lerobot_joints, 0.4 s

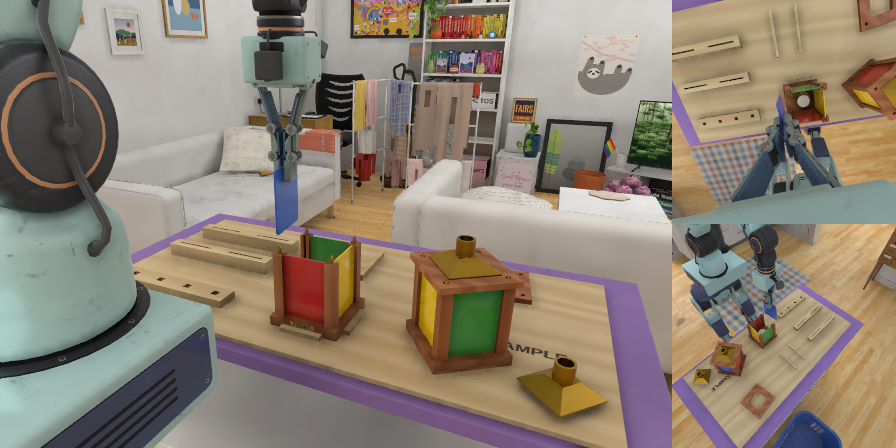R joints -3 11 0 117 0 52 -2, 431 24 242, 1 1 -100, 9 -100 -1, 2. Torso joints 403. Base. Camera -166 -337 406, 85 40 -34, 42 -91 0
{"j1.pos": -3.3, "j2.pos": 10.6, "j3.pos": -0.1, "j4.pos": 116.6, "j5.pos": 0.5, "j6.pos": 52.2, "j7.pos": -2.5, "grip.pos": 1, "t1.pos": 403.2, "forward.pos": 0.0, "left.pos": 0.0, "turn_left.pos": 0.0}

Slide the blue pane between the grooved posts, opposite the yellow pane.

{"j1.pos": -2.5, "j2.pos": 9.7, "j3.pos": -1.4, "j4.pos": 118.6, "j5.pos": 0.6, "j6.pos": 51.5, "j7.pos": 0.2, "grip.pos": 0, "t1.pos": 403.2, "forward.pos": 0.0, "left.pos": 0.0, "turn_left.pos": 0.0}
